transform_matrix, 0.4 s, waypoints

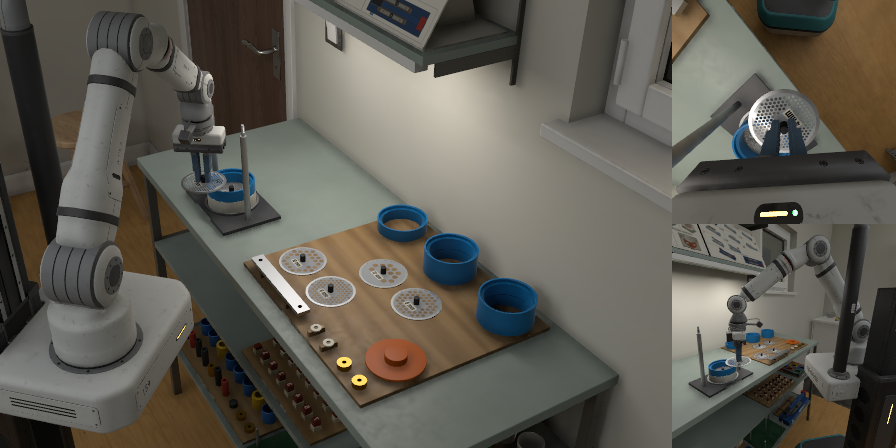R 49 551 120, 0 0 -100, -99 -17 0, 11. Base. Camera 764 -1030 1099, -20 81 -54, 97 25 0
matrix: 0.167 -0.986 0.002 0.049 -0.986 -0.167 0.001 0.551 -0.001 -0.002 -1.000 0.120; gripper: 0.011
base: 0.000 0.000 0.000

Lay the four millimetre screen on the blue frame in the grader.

matrix: 0.167 -0.986 0.000 0.083 -0.986 -0.167 0.007 0.619 -0.006 -0.001 -1.000 0.108; gripper: 0.000
